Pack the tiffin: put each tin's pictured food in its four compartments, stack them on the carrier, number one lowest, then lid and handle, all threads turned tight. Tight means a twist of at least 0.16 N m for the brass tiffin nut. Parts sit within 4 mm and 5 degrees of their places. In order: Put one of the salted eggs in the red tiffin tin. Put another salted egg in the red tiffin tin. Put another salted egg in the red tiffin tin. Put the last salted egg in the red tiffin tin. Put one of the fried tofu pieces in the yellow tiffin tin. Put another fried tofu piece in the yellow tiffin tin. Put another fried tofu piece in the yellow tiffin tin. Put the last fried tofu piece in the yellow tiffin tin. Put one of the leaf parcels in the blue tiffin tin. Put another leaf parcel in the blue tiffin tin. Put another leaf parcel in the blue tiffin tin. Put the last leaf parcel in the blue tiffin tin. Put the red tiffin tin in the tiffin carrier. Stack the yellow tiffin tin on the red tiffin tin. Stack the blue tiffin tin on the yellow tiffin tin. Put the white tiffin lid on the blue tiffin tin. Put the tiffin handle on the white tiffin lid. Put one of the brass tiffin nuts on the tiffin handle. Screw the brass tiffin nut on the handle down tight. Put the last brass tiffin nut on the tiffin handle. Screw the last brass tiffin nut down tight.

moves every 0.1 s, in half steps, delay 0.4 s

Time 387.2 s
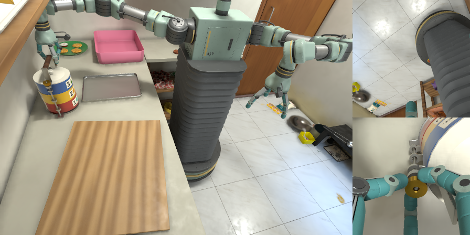C544 R362629474500600500463500407021t500487642i519507645m481510646e422569513 L610622411500600500402500482142t500582647i571459647m429459647e673568443

R492498500500376500500t500496500m498502499
R492498497500372500500
R493498496500372500500
R494496497500378500500t500495502i501503500m499501500
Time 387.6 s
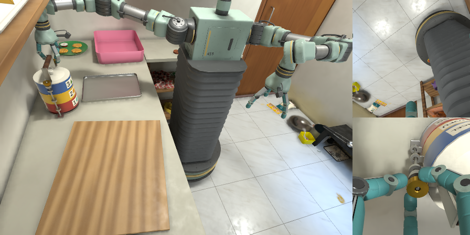C544 R362628475499600500499500400024t500486642i521508645m478511647e422569512 L610622411500600500402500482142t500582647i571459647m429459647e673568443

R499496499500416500500t500493503i501504501e498502486
R500496500500458500500t500493503i501504501
Rt500495502m500501501
Ri501502501
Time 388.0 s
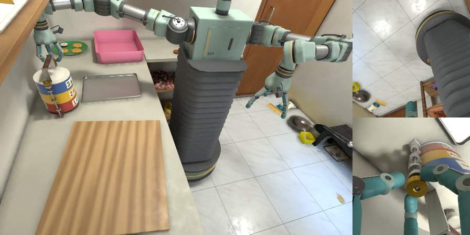C544 R360628474500600500571500429029t500482643i522509645m477513646e422567509 L610622411500600500402500482142t500582647i571459647m429459647e672568443

Rt500498501
Rt500502501i497499500m503498500
Rt500504501i495498500m504497500
R501498504499502501500m504497500
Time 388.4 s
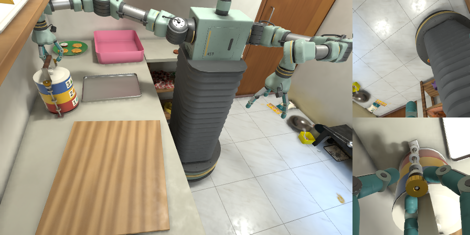C544 R360628474500600500583500444037t500474646i523513647m477514647e421568508 L610622411500600500402500482142t500582647i571459647m429459647e673568443

R501498504499508501500t500505500i496498500m504497500
R503496506500518500500t500503498i496498498m504498498
R506496506500556500500t500506497i490494495m510495495
R507498507500598500500t500509495i485492492m515491492
R510498507500628500500t500509496i485492492m516491492e501510513
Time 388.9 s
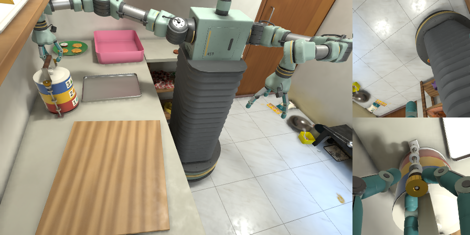C544 R360628474500600500582500443030t500478647i520512647m480512647e422568508 L610622411500600500402500482142t500582647i571459647m429459647e673568443

R511496509500636500500e501510513
R513494507500638500500t500503498i485496493e501510513
R511494506500630500500e501510510
R510494504500590500500
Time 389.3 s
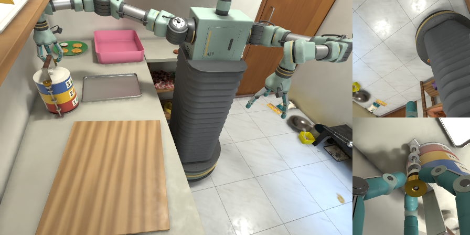C544 R361629474500600500544500410021t500486643i519507645m481510646e422568510 L610622411500600500402500482142t500582647i571459647m429459647e672568443

R508494506500544500500t500502499m516493492
R506494506
hold
Rm516492492
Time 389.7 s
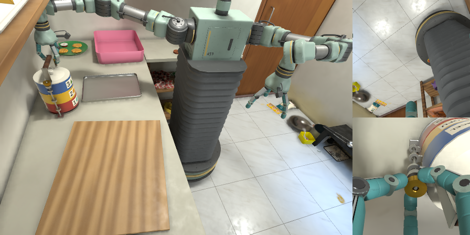C544 R362629474500600500474500404020t500487642i519507645m481510646e422570512 L610622411500600500402500482142t500582647i571459647m429459647e673568443

hold
hold
hold
hold
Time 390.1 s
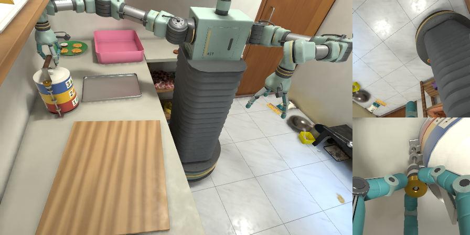C544 R362629474499600500463500407021t500487642i519507645m481510646e422570513 L610622411500600500402500482142t500582647i571459647m429459647e673568443

R503494506500486500500t500501500i492498497m509496496
R501496507500466500500t500501500i499500500m501500500
R498496507500428500500t500499500i501501500m499501500
R494496506500398500500t500497500i502500500m498501500
R493496501500378500500t500495500i503501499m498502499
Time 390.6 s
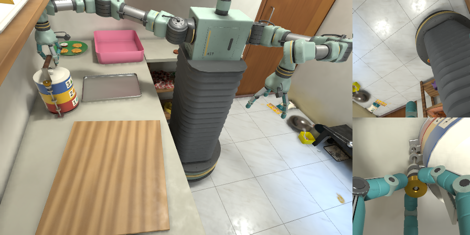C544 R362629474500600500464500407021t500487642i519507645m481510646e422570513 L610622411500600500402500482142t500582647i571459647m429459647e673568443

R492498497500372500500e496498479
R493498496500370500500i501501500m499501500e496498479
R494498494500378500500e498500480
R499496499500416500500t500496502i501502501e498498486
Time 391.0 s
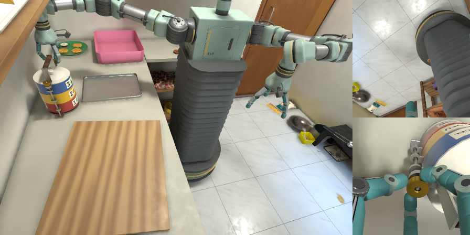C544 R362628475499600500499500400025t500486643i521508646m478511646e422569512 L610622411500600500402500482142t500582647i571459647m429459647e673568443

R500496500500458500500t500494503i501503501m500501501
Rt500493503i501503501
Rt500495502m500501500
Rt500497501i500502500
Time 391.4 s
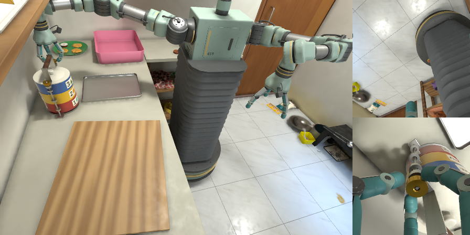C544 R360629474500600500571500430029t500482643i522509645m477512646e422568509 L610622411500600500402500482142t500582647i571459647m429459647e672568443

Rt500502501i497499500m504498500
R503496503t500504500i496498500
R503496503500502500500t500504500m504498500
R503496503500508500500t500504500i496498500m504498500
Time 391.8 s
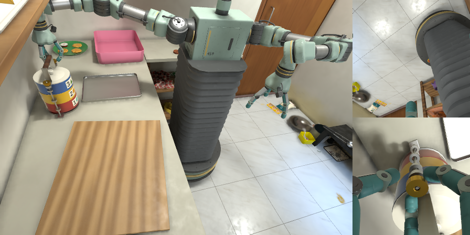C544 R360629474500600500583500444036t500474646i523513646m477513646e421568508 L610622411500600500402500482142t500582647i571459647m429459647e673568443

R503496503499520501500t500502499i496498498m504497498
R506498506499556501500t500506497i491495495m510494495
R508498509499598501500t500509495i485492492m515491492
R510496510500626500500t500509496i484493493m516491492e501506510
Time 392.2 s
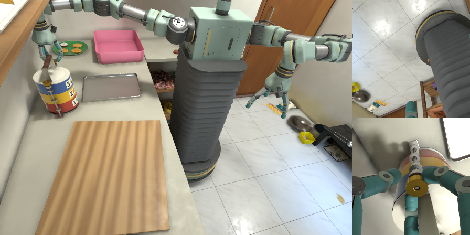C544 R360628474500600500582500442029t500479646i520511647m480512647e422568508 L610622411500600500402500482142t500582647i571459647m429459647e673568443

R510494510500636500500i485495493e500512511
R511494509500638500500m516492492
R513494507499630499500t500503499
R511494506500590500500
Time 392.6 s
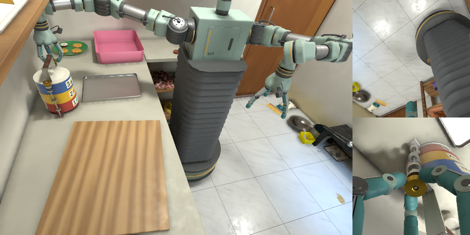C544 R361629474499600500553500415022t500485643i519507645m481510646e422568510 L610622411500600500402500482142t500582647i571459647m429459647e673568443

R508494506500546500500
Rt500502499i485496493
Rm517492492
hold
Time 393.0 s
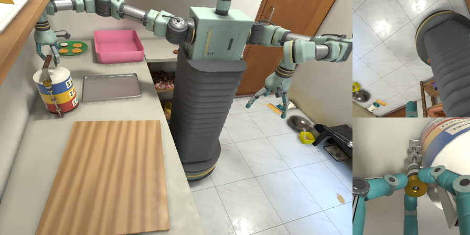C544 R362629474500600500474500403020t500487643i519507645m481510646e422570513 L610622411500600500402500482142t500582647i571459647m429459647e673568443

R504494504499496499500t500501499i489497495m513494494
R503494506499484499500t500501500i496499499m505498499
R503496506500466500500t500499500i501500500m499500500
R500496506500430500500t500498500i502501500m498501500
R496496504500398500500t500496500i503501499m498502499
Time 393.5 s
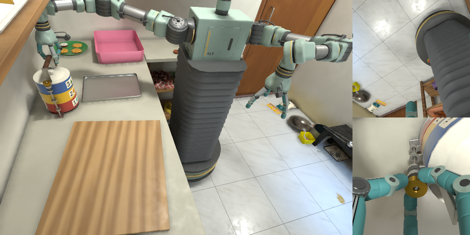C544 R362629474499600500463500407020t500487643i519507645m481510646e422570513 L610622411500600500402500482142t500582647i571459647m429459647e673568443

R491496503500378500500t500496500m498502499e496496479
R490498498500372500500i501501500e498498477
R493498496500372500500m499501500e496500479
R493496496500378500500t500495502i501502501e499496479
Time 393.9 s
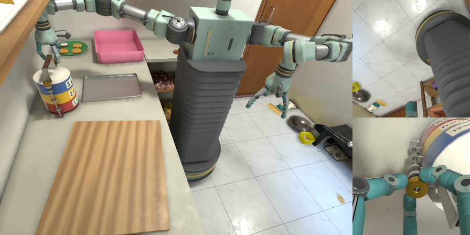C544 R362628475500600500500500400025t500485643i521508645m478510647e422568512 L610622411500600500402500482142t500582647i571459647m429459647e673568443

R499496499500416500500t500493503i501503501m500501501e499500487
R500496500500458500500t500493503i501503501
Rt500495502i501503501
Rm500501500
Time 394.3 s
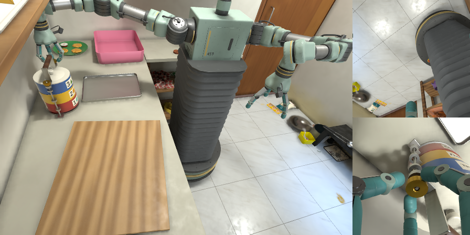C544 R360629474500600500571500429030t500482643i522509645m477512646e422568509 L610622411500600500402500482142t500582647i571459647m429459647e672568443

hold
Rt500503500i497499500m504498500
Rt500504500i496498500m505498500
R503498503499502501500t500504500
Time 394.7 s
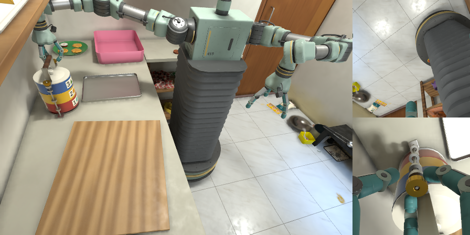C544 R360628474500600500583500444037t500474646i523513646m476513647e421568508 L610622411500600500402500482142t500582647i571459647m429459647e673568443

R503498503499506501500t500504500i496498500m504498500
R503496506500518500500t500501500i497498499m503498499
R504496507500558500500t500504498i492496496m508495496
R507498507500598500500t500508496i487493493m514492493
R511498509500626500500t500510495i484492492m516490491
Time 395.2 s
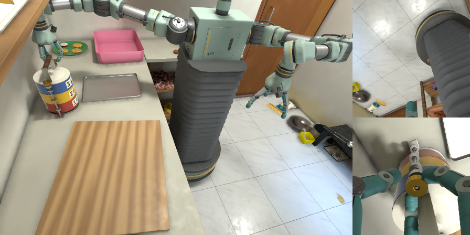C544 R360629474500600500582500443030t500478646i521512647m480512647e421568508 L610622411500600500402500482142t500582647i571459647m429459647e673568443

R511496509500636500500e502508514
R511494509500638500500t500504498e502510514
R513494507500632500500i486495494m517493492e501514513
R510494507500590500500
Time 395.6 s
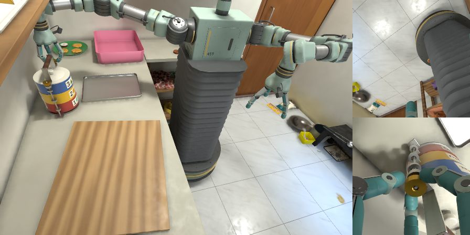C544 R361629474500600500544500410021t500485643i519508645m481510646e422568510 L610622411500600500402500482142t500582647i571459647m429459647e673568443

R507494507500546500500m516493492
Rm516492492
hold
Ri485495493
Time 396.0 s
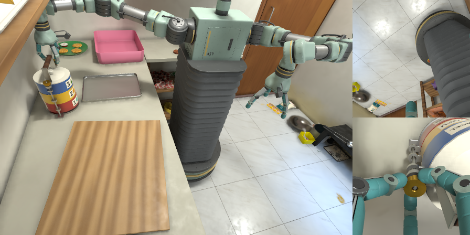C544 R362629474500600500474500403021t500486643i518508645m481510646e422569512 L610622411500600500402500482142t500582647i571459647m429459647e673568443

hold
Rt500502499
Ri486496493
R504496507500490500500t500501499i493498497m508496496
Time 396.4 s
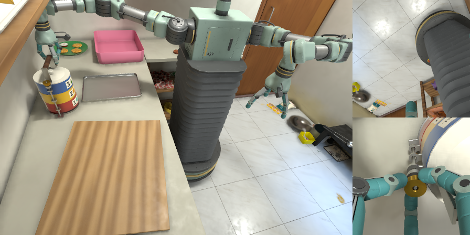C544 R362629474500600500463500407021t500486643i519508645m481510646e422570513 L610622411500600500402500482142t500582647i571459647m429459647e673568443

R504496507500476500500t500499500i500500501m500500501
R501496507500444500500t500498500i501501500m499501500
R496496507500410500500t500497501i503500500m498501500
R493496504500384500500t500496500i503501499m498502499
R490498498500372500500t500497500
R493498496500370500500i501501500e496498479
